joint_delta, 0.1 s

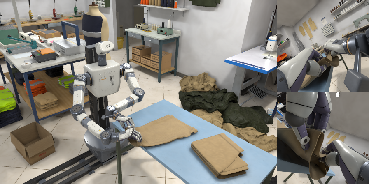R joints 69 28 -72 44 -6 45 64, 781 -122 774, 54 64 -55, 17 55 81, 0, tips 17 40 126, 22 55 127, 3 52 126, -13 47 122, -27 49 110. L joints 70 -11 -85 68 -11 -92 101, 679 -134 775, 69 6 -72, -67 -34 -67, 0, tips 17 -43 122, 25 -57 126, 3 -55 125, -12 -49 122, -27 -51 109. Torso joints 457. Base. Camera 1723 -795 1725, -73 51 -46, 58 82 0

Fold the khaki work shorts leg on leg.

R554510457534449479507500t504539479i496475489m502490495r500500500l500500500 L529532506558540471581500t502473485i495522490m501510495r500500500l500500500 B500500500
